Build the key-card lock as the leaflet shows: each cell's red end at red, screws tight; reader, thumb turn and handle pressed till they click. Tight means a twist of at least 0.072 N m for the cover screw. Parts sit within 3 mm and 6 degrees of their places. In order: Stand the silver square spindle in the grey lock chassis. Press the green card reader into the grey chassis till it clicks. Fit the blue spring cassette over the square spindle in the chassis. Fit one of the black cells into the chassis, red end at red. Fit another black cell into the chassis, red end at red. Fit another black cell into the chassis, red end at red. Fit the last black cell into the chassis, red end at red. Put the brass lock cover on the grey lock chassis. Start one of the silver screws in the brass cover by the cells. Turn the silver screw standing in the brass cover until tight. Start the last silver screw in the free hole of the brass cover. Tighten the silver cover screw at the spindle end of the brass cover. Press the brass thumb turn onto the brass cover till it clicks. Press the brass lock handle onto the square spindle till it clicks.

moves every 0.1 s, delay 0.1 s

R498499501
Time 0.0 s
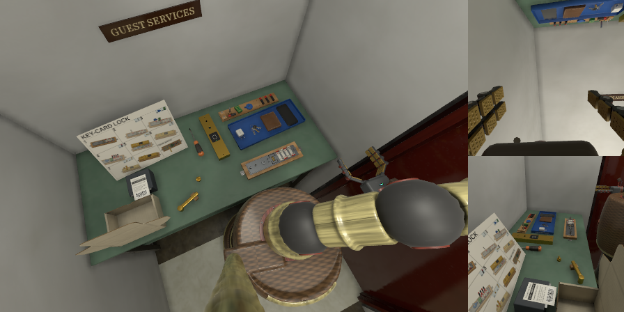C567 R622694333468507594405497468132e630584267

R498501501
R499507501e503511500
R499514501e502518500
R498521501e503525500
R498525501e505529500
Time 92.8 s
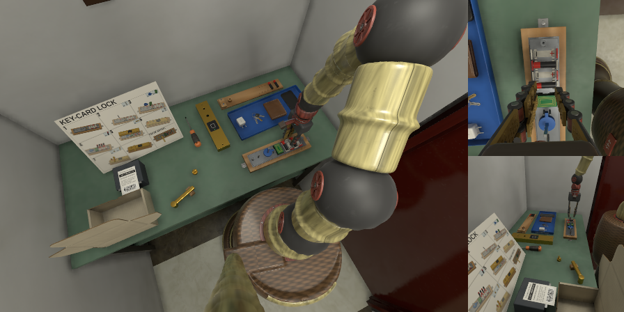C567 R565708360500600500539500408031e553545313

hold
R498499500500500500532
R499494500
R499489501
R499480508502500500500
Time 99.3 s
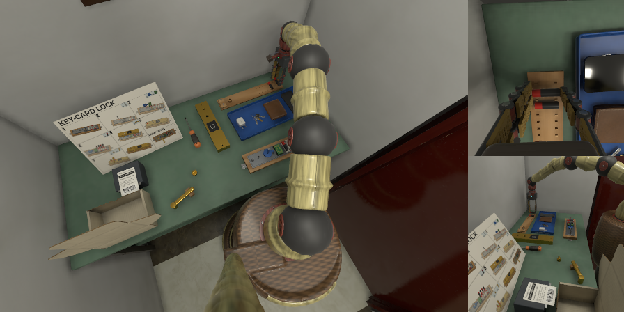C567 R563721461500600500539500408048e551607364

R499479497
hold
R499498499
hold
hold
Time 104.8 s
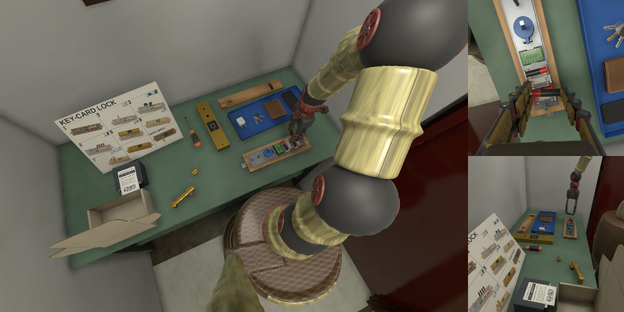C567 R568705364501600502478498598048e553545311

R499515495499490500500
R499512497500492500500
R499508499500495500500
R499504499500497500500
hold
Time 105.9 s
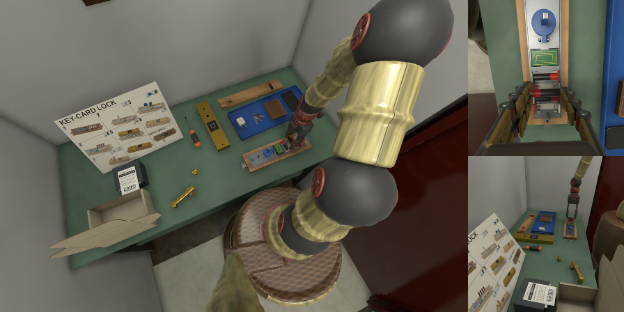C567 R568714361500600500461500592048e555551317

R500513499
R499509500500500499500
R499506499
R499504500
R499503499
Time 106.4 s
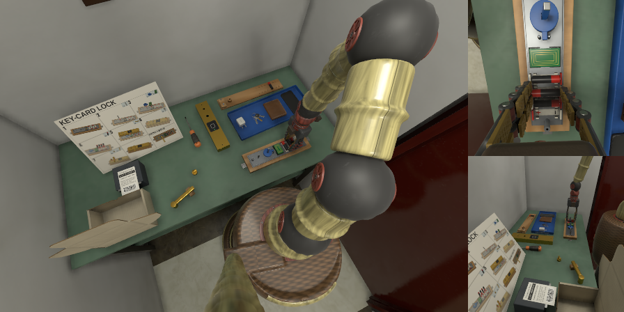C567 R568720361500600500460500592048e556555321

hold
hold
R499502499500500500510
R499502499500500500507
hold
hold
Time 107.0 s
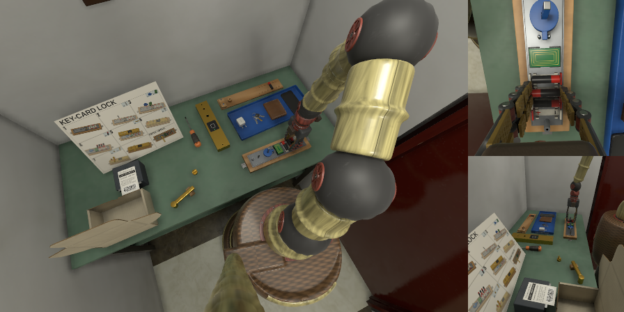C567 R568721361500600501460500592048e556555322

hold
hold
R499499499
R499497499
R498494499
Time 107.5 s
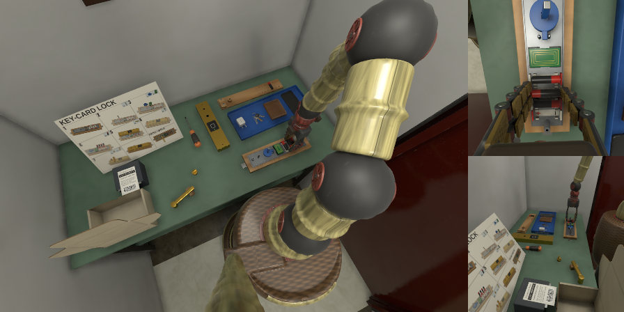C567 R568721361500600500460500592055e556555322

R497491499500500500500
R497490499
R496493498
hold
R498499499
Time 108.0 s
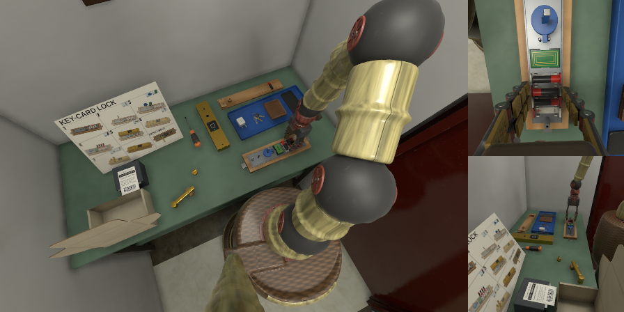C567 R567718361500600500460500592056e555552319

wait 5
R499499500
hold
hold
hold
R499500500500500500475
hold
hold
hold
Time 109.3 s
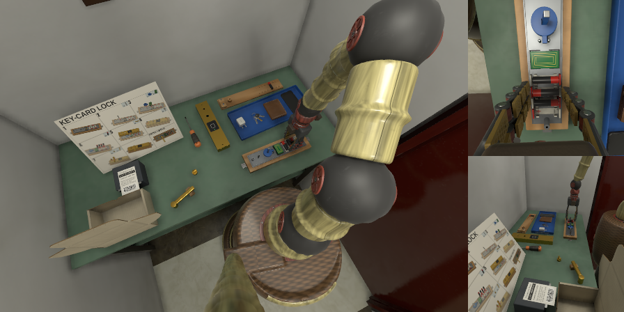C567 R567718361500600500460500592054e555553319

hold
hold
hold
hold
R499500499
R499503499
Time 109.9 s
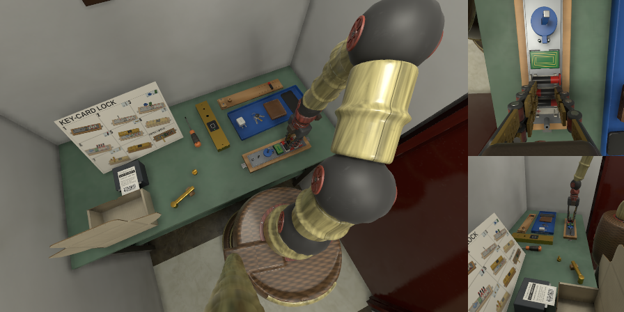C567 R567718361500600500460500592031e555553319

R499507499
R499511500
R499512499
R498513499
R498509499
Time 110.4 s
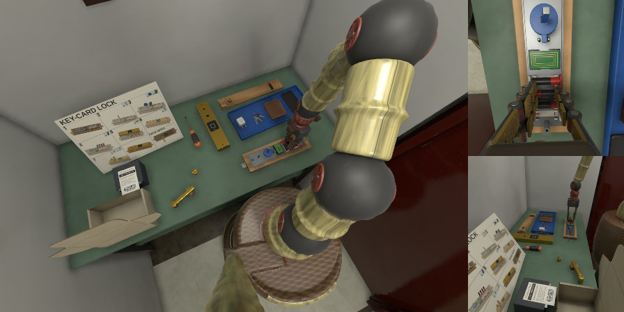C567 R567720362500600500460500592031e556554322

R498502499
R498490499
R498474499
R498467499
R498472498
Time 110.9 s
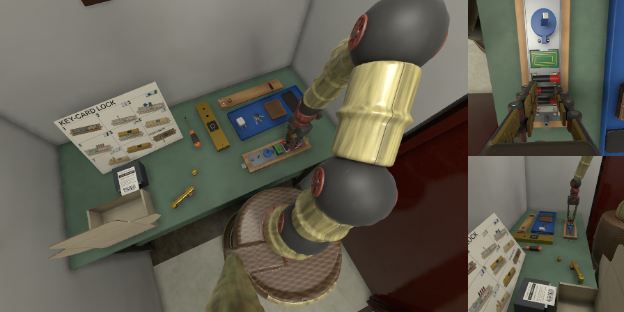C567 R567714361500600500460500592031e555551317

R499484498
R500493500
hold
hold
R498499500
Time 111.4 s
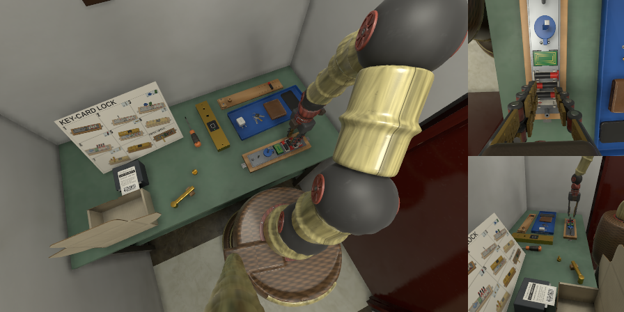C567 R567708361500600500460500592031e554546312

hold
hold
hold
hold
R498494500500500500532
R498487502
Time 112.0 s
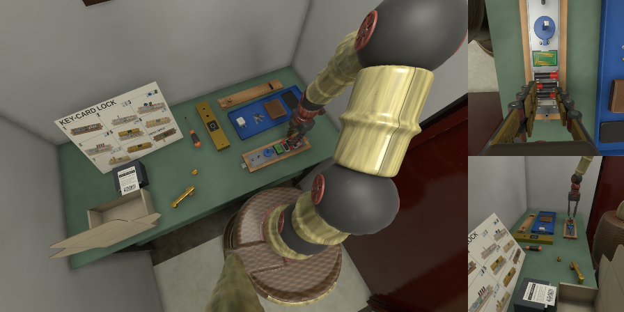C567 R567708361500600500460500592031e553546312

R497479508502500499500
R496475517505500499500
R495479533510500498500
R493490547513500498500
R492501554515500498500
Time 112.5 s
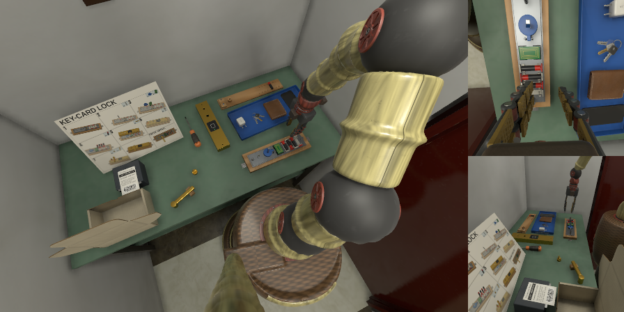C567 R566698372502599510460492591048e551542307

R492506556515499498500
R492506555513500498500
R491504555510500499500
R491502555507500500500
R491501555505499501500
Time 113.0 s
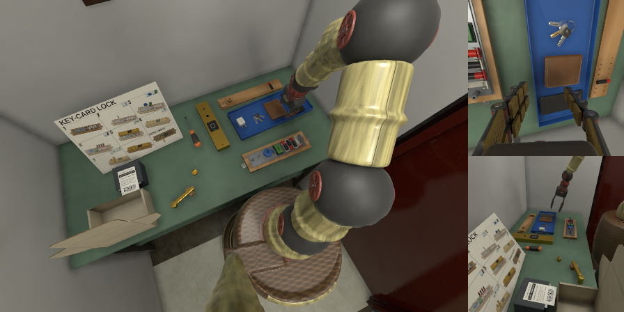C567 R562700400505595530459474588063e549548316

R491500555504499501500
R491499554
R490498553
R490497553500500499500
R491498552495500498500
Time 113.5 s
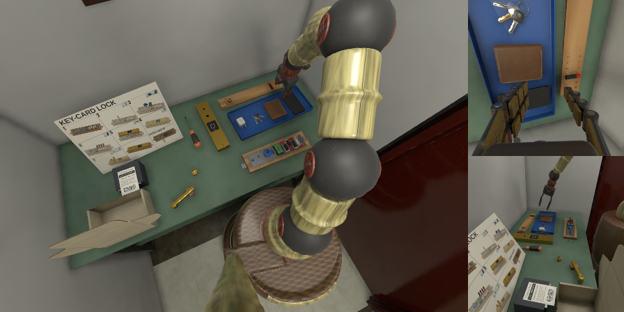C567 R558701428504594533459471586063e548558331

R492498551490501496500
R492501548487501496500
R493506542486501496500
R495514531489500496500
R495519521492500497500
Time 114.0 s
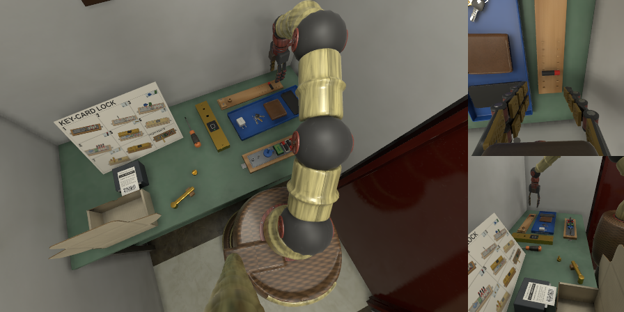C567 R555702453510599512459493591063e544578351

R497519510496500498500
R499516505498500499500
R499512500
R499508500
hold
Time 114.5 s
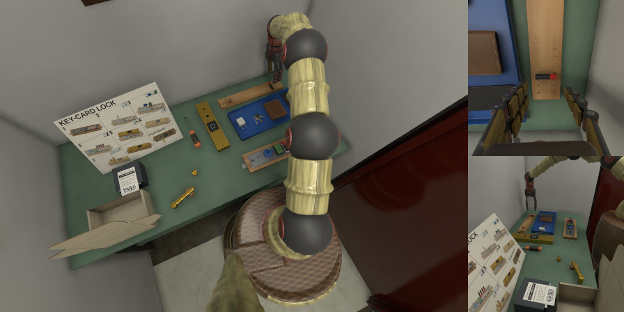C567 R555712458512599505459500591063e543594360

hold
hold
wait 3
R500499498
hold
hold
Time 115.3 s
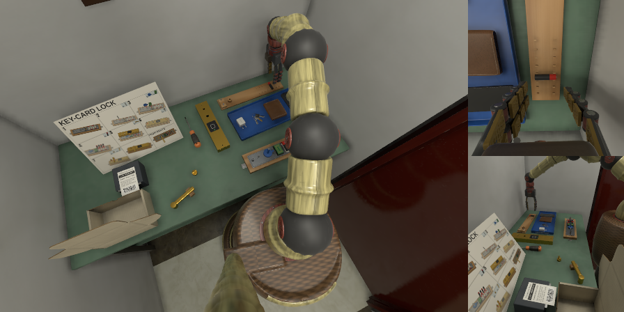C567 R555712458512599506459500591063e543594360

hold
R500502499500501499500
R500506499
R500514499500501500500
R500519499500501500500
R501523499500502500500
